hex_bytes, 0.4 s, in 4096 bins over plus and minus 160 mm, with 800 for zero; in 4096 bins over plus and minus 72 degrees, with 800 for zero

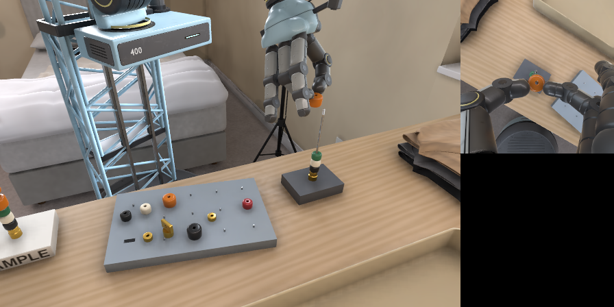R 156 245 557, 35 86 -37, -66 -6 -75, 18, tips 0 -23 158, 30 94 177, 0 18 160, -30 106 172. Camera 466, -1 56 83, 100 2 0

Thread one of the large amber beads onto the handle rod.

8AF80588E7CF8617E6FB7800800800800800800800800800800800800
